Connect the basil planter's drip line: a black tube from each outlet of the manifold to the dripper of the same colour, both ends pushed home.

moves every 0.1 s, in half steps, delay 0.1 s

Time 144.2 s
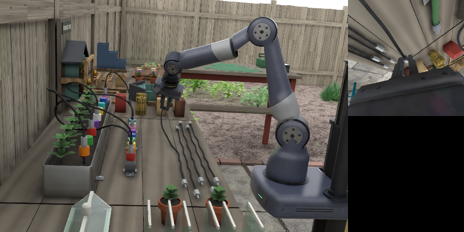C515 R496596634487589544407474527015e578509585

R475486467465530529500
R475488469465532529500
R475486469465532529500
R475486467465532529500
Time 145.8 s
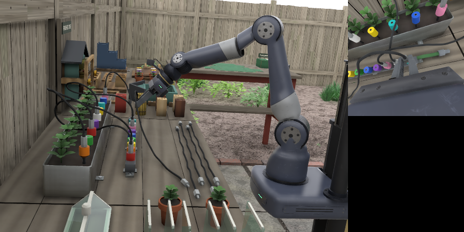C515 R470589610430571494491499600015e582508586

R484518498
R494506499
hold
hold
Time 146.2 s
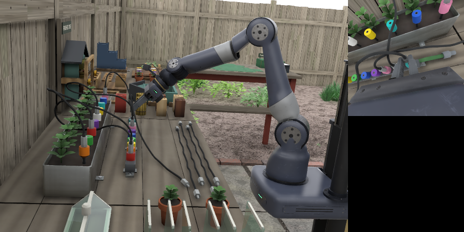C515 R467593610429571494491500600015e578510587

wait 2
R506504501
R508512503
R506514503498500500500
R502514502
R500512502
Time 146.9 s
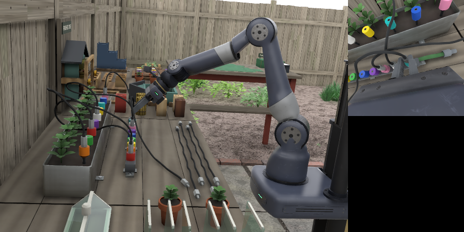C515 R468595610430571493491501600015e578510588

R500510500
R502510500
R502512500
R500512500
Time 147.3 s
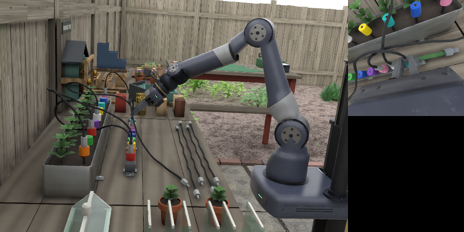C515 R468598610430571493491501600015e576511588

R500514500500500498500
hold
R500508500
hold
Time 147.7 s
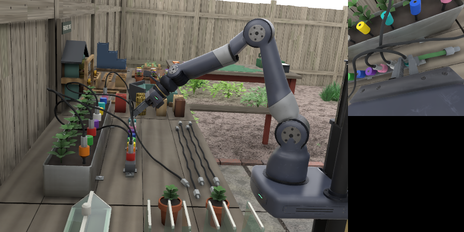C515 R468599610430571493491501600015e576511588

hold
R500514500
R500520500500500496500
R498526500501500492500
R498532500
R498538500501500492500
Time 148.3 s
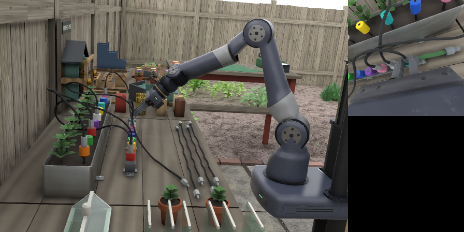C515 R468600610430571493491501600015e575511589

R498540500501500490500
R498544500
R498550500499500488500
hold
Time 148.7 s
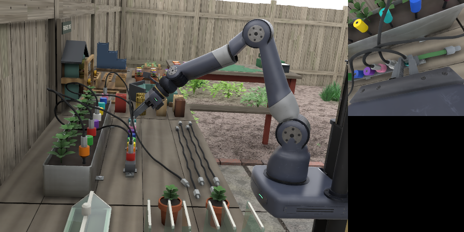C515 R468601610430572494491500600015e574512589

R498548500499500488500
R498540500499500490500
R498528500499500494500
R500518500498500496500
R500508500498500498500
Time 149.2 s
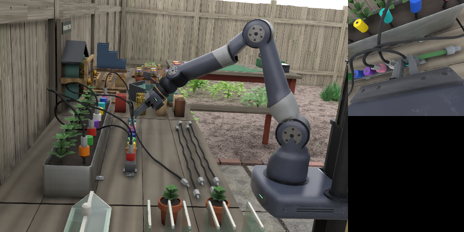C515 R468601610430571494491500600015e575512589

R500502500
R500498500500500500500
R500496500
hold
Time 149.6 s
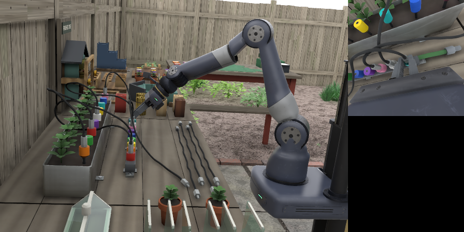C515 R468601610430571493491501600015e575511589

hold
R500498500500500502514
R502498502
R502498502500500502500
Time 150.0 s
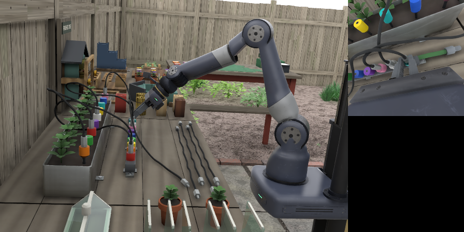C515 R468600610430571493491501600019e575511589

R506500501
R508498501
R512492501
R528484503
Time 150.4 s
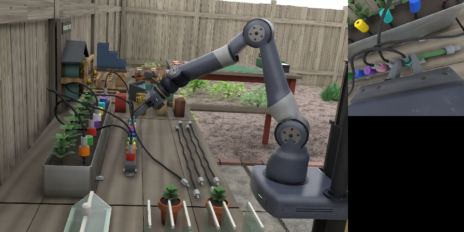C515 R469600610430571493491501600029e576511588

R546476500
R562468486495504493500
R568464466490510483500
R556470441485518472500
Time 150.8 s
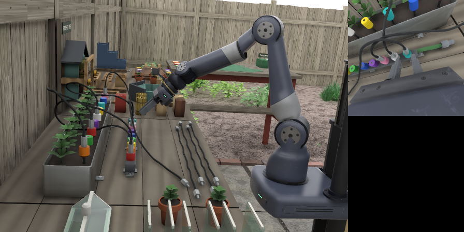C515 R479594608432573493493504600029e588506584

R542478420481522464500
R535480407478526458500
R536478401476528455500
R536480399476528455500
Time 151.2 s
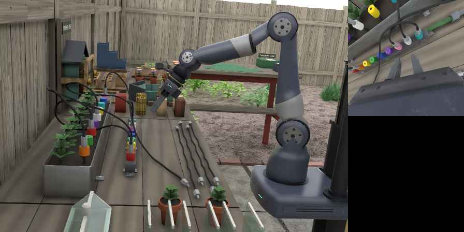C515 R487589593449585492510516598029e593504579

R534484397476528455500
R532490397476528455500
R532496397474526457500
R534502395474526457500
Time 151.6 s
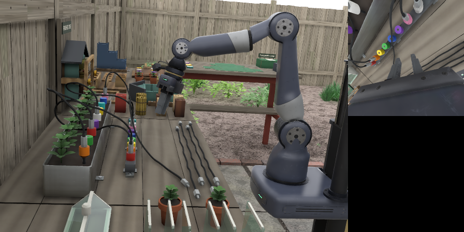C515 R495586568479596482541525588029e589505575

R532506397474526455500
R530514396474526455500
R530520396474528457500
R530522398474528457500
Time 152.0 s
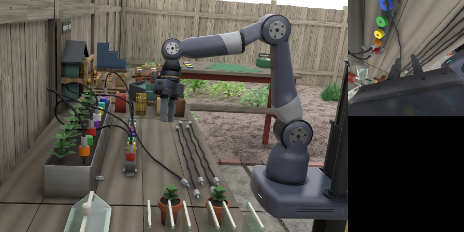C515 R501587548502595468563523574029e582507572

R528526398472526457500
R526530398472526457500
R526530400474528457500
R525538410479524464500
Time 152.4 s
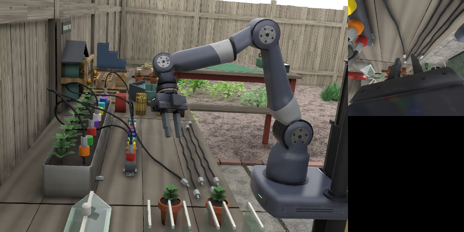C515 R508594523523581446585510552029e570513567

R521546428484516474500
R515542449489510487500
R508532475494504495500
R505516490
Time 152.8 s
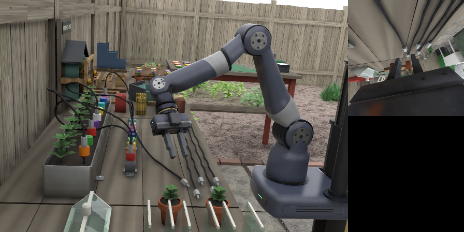C515 R512602510529571436591500542029e566516563

R502506498
hold
hold
R505508490500502500500
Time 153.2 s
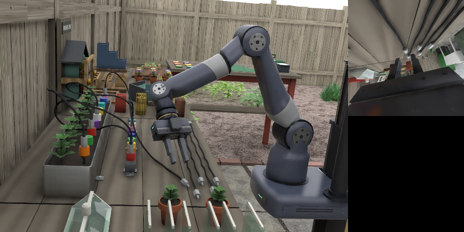C515 R512605509530571436591500542029e565517563

R510520477
R513530467500504500500
R513532465500504500500
R513532473
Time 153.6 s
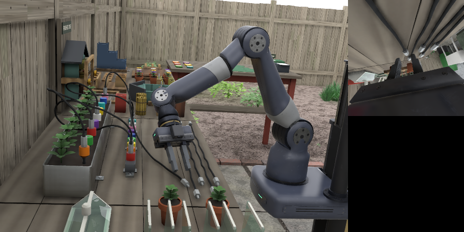C515 R514610503528571435592500540029e564517561

R510530481500502500500
R505522490
R502514496
R502506500
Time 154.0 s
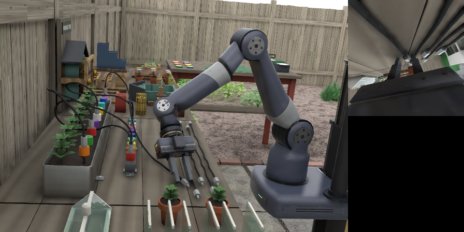C515 R516616499528571435592500539029e562520557

hold
hold
R502500500500500500471
hold
hold
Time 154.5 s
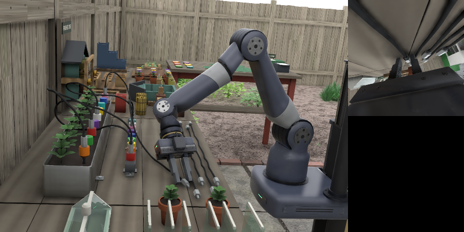C515 R516616499528571435592500539017e562520557

hold
hold
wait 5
R499482512
R494460523
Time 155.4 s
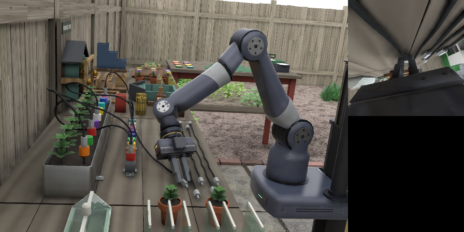C515 R516615500528571435592500539015e562519558

R487438535502498502500
R484424545504496504500
R480418556507492513500
R478416564512486521500
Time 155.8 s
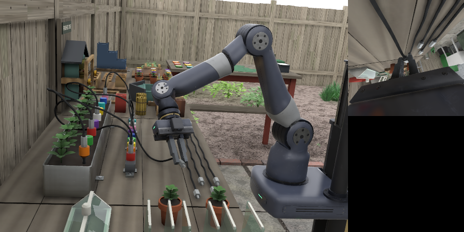C515 R512602508527573437591502541015e566516562

R475418568519478530500
R473420574523474536500
R473422576522474538500
R471422575522474540500
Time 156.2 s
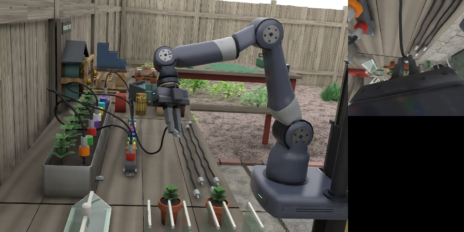C515 R506584523517586452581516557015e575510567

R471420573524472541500
R469422571524472541500
R464424577524472541500
R458428580524474541500
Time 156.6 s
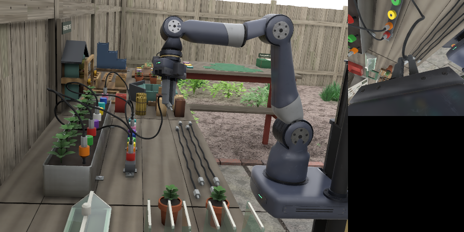C515 R499567539497595470560526576015e584507569

R450436583524474541500
R441444587522474540500
R429454593522474540500
R420464599522474540500
